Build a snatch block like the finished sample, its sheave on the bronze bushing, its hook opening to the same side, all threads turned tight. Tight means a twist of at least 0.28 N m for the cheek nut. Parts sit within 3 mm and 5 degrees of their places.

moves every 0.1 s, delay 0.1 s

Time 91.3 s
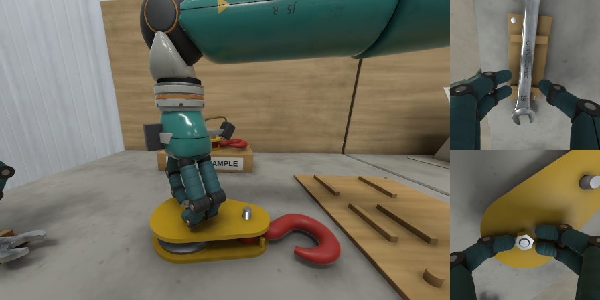C514 R487537299500600501570500429023t500480629i512519631m488520631e560476285 L416534288500600500506500600034t500526645i512475647m488475646e365460236 E504514

R500500500499440500500
R500501500500441500500
R500500500500442501500
R501500501499441501500
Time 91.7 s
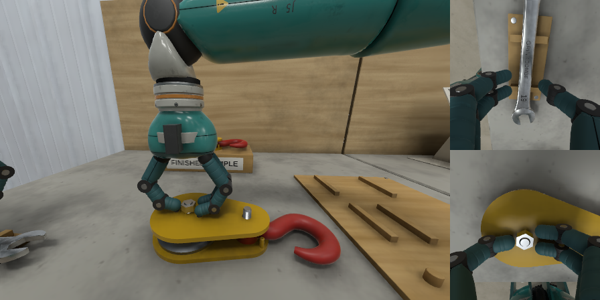C514 R487537299500600500599500510023t500480629i512519631m488519631e560476285 L416534288500600500506500600034t500526645i512475647m488475646e365460236 E504514

R501500501499440500500
R500500500500441500500
R500500500500441500500
R500500500500441500500
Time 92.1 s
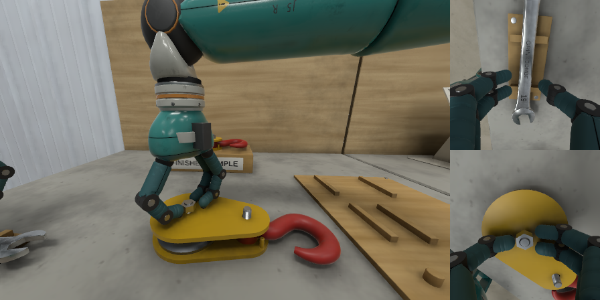C514 R487537299500600500554500584023t500480629i512519631m488519631e560475285 L416534288500600500506500600034t500526645i512475647m488475646e365460236 E504514

R500500500499441500500
R500500500499441500500
R500500500500440501500
R500500500500441501500t500504500i500495500m500495500
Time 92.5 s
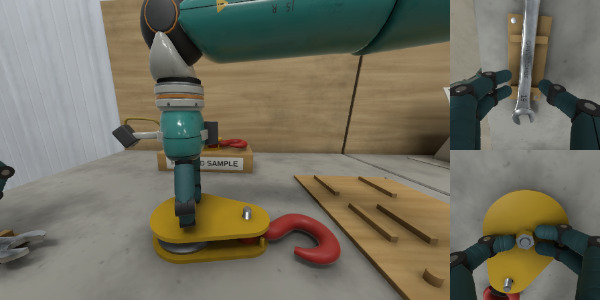C514 R487537299501600500469500595023t500480629i512519631m488519631e560475285 L416534288500600500506500600034t500526645i512475647m488475646e365460236 E504514

R500500500499441500500
R500500500499445500500t500504500i500494500m500495500
R500500500500465500500t500499500i500494500m500495500
Ri500494500m500495500
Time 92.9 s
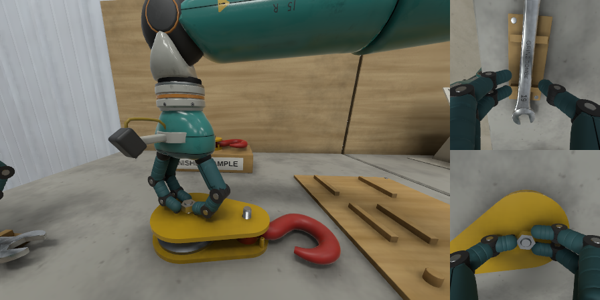C514 R488537299500600500409500542015t500483630i512515631m488515631e560475285 L416534288500600500506500600034t500526645i512475647m488475646e365460236 E504514

R500500500500498500500i500500499m500495500
Rt500502499i500498498m500499499
Rt500506498i500495497m500497498
R501500500500505500500t500507497i500493497m500496497
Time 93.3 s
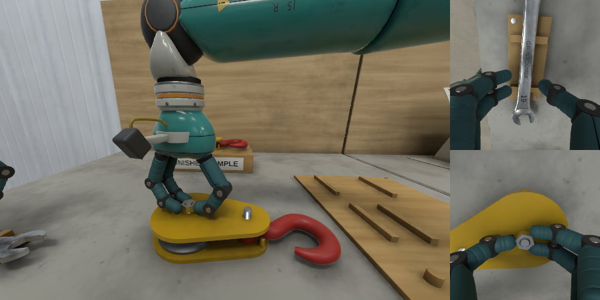C514 R487537299500600500407500537014t500482629i512513631m488512631e560475285 L416534288500600500506500600034t500526645i512475647m488475646e365460236 E504514

R501500500500525500500m500495497
R500500500500547500500t500506497i500493497m500494497
R500500500500557500500t500506497
R501500500501559500500t500507496i500492496m500494497
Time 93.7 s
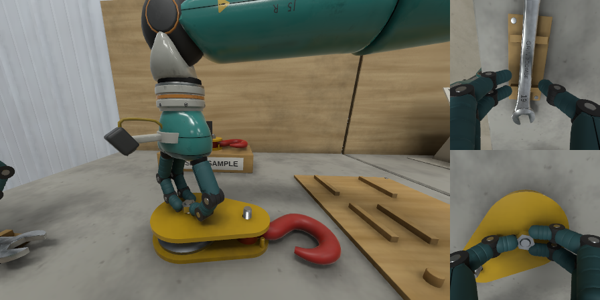C514 R487537299500600500434500576011t500484629i512512631m488511630e561475285 L416534288500600500506500600034t500526645i512475647m488475646e365460236 E504514

R501500500501560499500t500508496i500491496m500494497
R500500500500559499500
R500500500500559500500m500494497
R500500499501560500500
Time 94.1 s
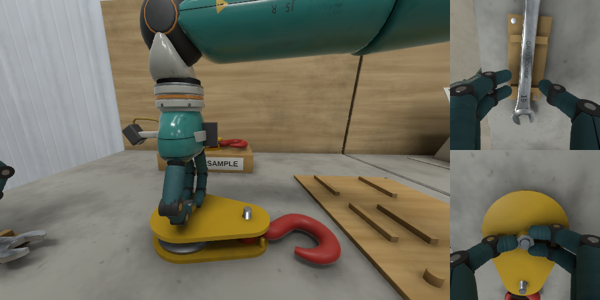C514 R487538299501600500518500598010t500484629i512512631m488510630e560475285 L416534288500600500506500600034t500526645i512475647m488475646e365460236 E504514

R500500499501559500500
R500500500500559500500
R500500500500559500500
R500500500501559500500
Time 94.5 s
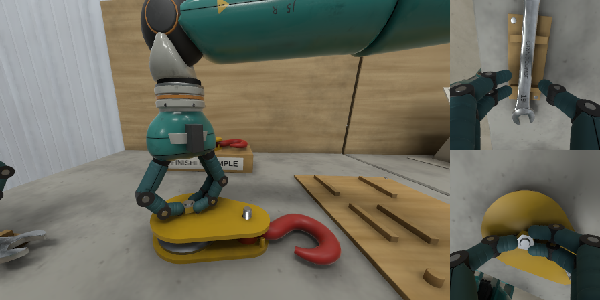C514 R487538299500600500588500548010t500484629i512512631m488510630e560475285 L416534288500600500506500600034t500526645i512475647m488475646e365460236 E504514

R500500500501560500500
R500500500500560500500
R500500500500559500500
R500500500500560499500
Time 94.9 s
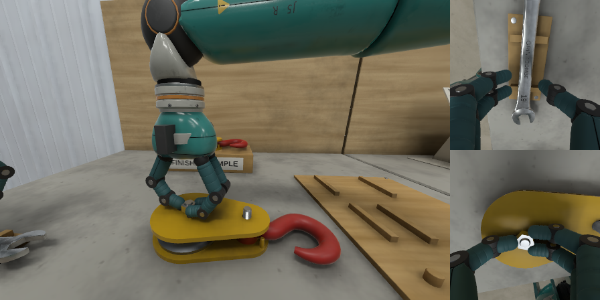C514 R487538299500600500592500462010t500484629i512512631m488510630e560476285 L416534288500600500506500600034t500526645i512475647m488475646e365460236 E504514

R500500500500560499500
R500500500501559500500
R500500500501559500500e501505500
R500500500500559500500
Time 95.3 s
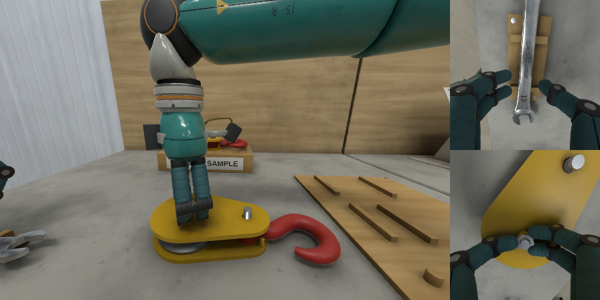C514 R487538299500600501527501404010t500484629i512512631m488510630e560476285 L416534288500600500506500600034t500526645i512475647m488475646e365460236 E504514

R500500500500559500500
R500500500500559500500t500507496i500493496m500496498
R501500500500559500500t500502499i500498499m500499500
R501500500500551499500t500499500i500501500m500501500
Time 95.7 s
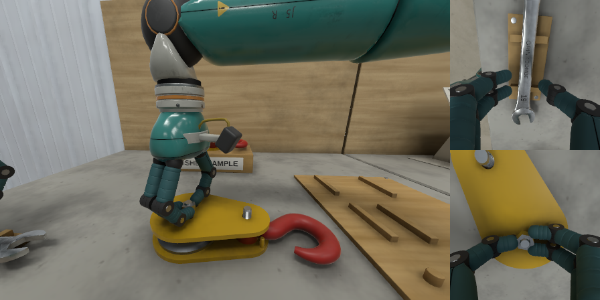C514 R487538299500600500442500418010t500484629i512512631m488510630e560477285 L416534288500600500506500600034t500526645i512475647m488475646e365460236 E504514

R500500500500510499500t500498500i500502500m500502500
R500500500500465500500t500497500i500503500m500503500
R500500500500445501500t500496500i500504499m500504499
R500500499500441501500t500496500i500506500m500508500
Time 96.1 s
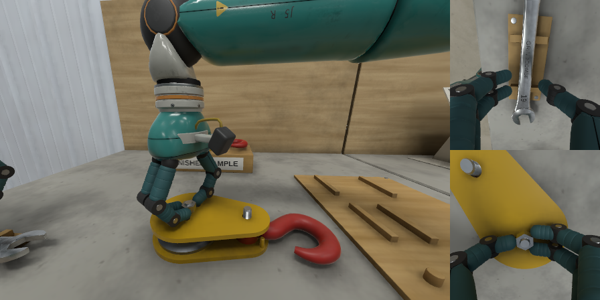C514 R487538299500600500447500415016t500481629i512515631m488513631e560477285 L416534288500600500506500600034t500526645i512475647m488475646e365460236 E504514

R500500499500441500500t500499500i500504500m500508500
R500500500500440500500i500502500m500505500
R500500500499441500500m500501500
R500500500499441500500t500501500
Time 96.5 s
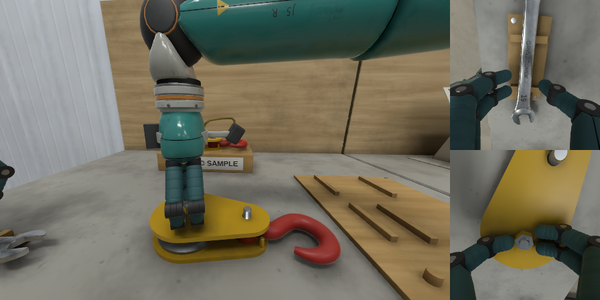C514 R487538299500600501522500402024t500479629i512519631m488520630e560477285 L416534288500600500506500600034t500526645i512475647m488475646e365460236 E504514

R500500500500441500500
R500500500500440501500
R500499500499441501500
R500500500499441500500
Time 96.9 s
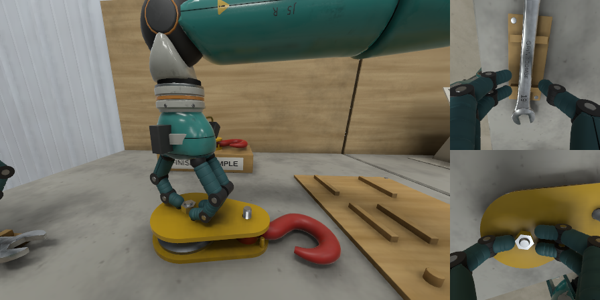C514 R487538299500600500594500466022t500480629i512519631m488519630e560476285 L416534288500600500506500600034t500526645i512475647m488475646e365460236 E504514

R500500500500441500500
R500500500500441500500
R501500501500441500500
R500500501499441501500
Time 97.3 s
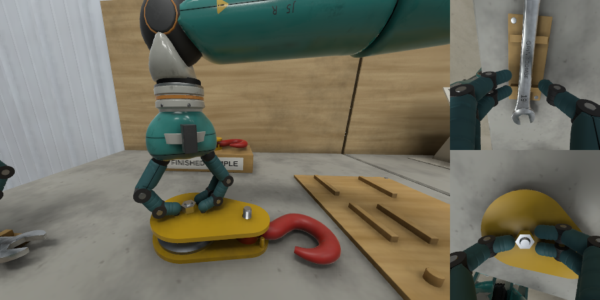C514 R487538299501600500591499543022t500480629i512519631m488519630e560476285 L416534288500600500506500600034t500526645i512475647m488475646e365460236 E504514

R500500500499441501500
R500500500500441500500
R500500500500441500500
R500500500500441500500
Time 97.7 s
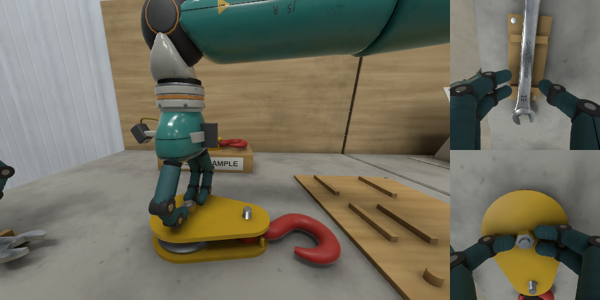C514 R487538299500600500513500599022t500480629i512519631m488519630e560475285 L416534288500600500506500600034t500526645i512475647m488475646e365460236 E504514

R500500500499440500500
R500500500499440500500t500504500i500496500m500496500
R500500500500441500500t500505500i500495500m500495500
R500500500500445501500i500495500
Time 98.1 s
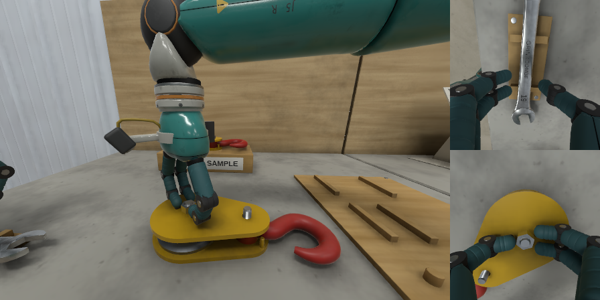C514 R487538299500600500431500572019t500481629i512517631m488518630e560475285 L416534288500600500506500600034t500526645i512475647m488475646e365460236 E504514

R500500501500465500500t500498500i500495500m500495500
R500500501500488500500i500495500m500495501
Ri500500499m500495500
Rm500495500
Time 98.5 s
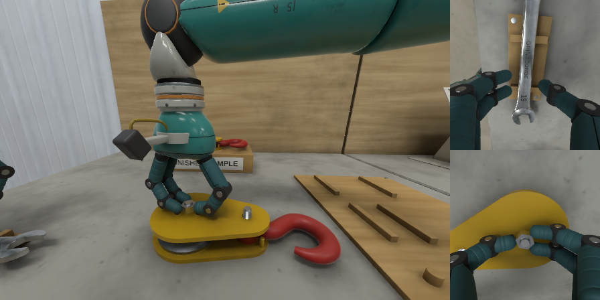C514 R487538299500600501407500538015t500481630i512513632m488512631e560475285 L416534288500600500506500600034t500526645i512475647m488475646e365460236 E504514

R501500500500504500500i500501499m500494500
R501500499500525500500t500505499i500496499m500498499
R500501499500547500500t500508497i500493498m500496497
R500501499500557500500t500510495i500491496m500493495
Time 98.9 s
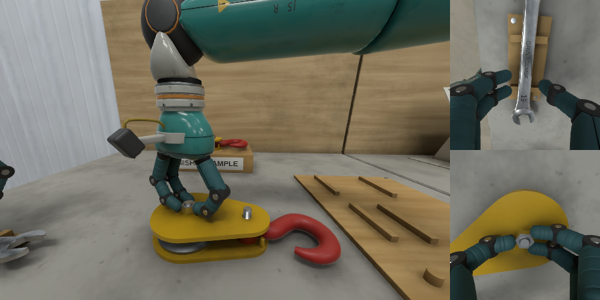C514 R487537299500600501414500552014t500481629i512514630m488510632e561475285 L416534288500600500506500600034t500526645i512475647m488475646e365460236 E504514

R500500499500559500500m500493495
R500500499500560500500t500509496i500492497m500492496
R500500499500559500500
R500500499501559500500
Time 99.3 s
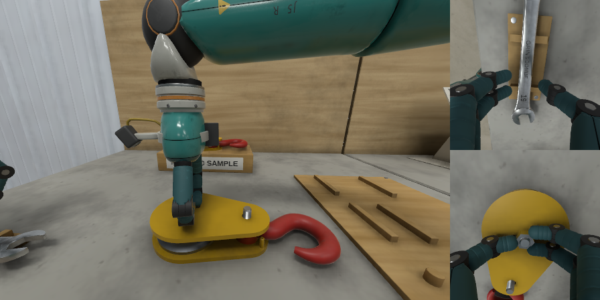C514 R488538299500600500496500600010t500484629i512512630m488509630e561475285 L416534288500600500506500600034t500526645i512475647m488475646e365460236 E504514

R499500500501559499500i500491496
R499500500500559499500
R499500500500559500500
R499500500501560500500
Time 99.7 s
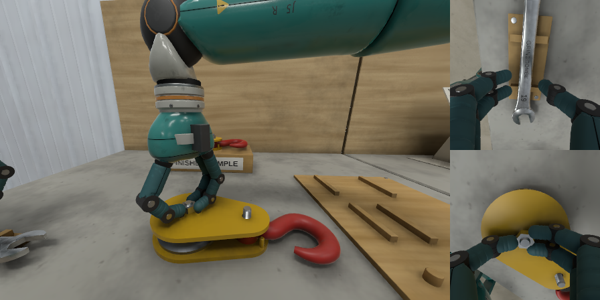C514 R487538299500600500575500566010t500484629i512512631m488509631e560475285 L416534288500600500506500600034t500526645i512475647m488475646e365460236 E504514

R500500500501559500500
R500500501500559500500
R500500501500559500500
R500500501500559499500
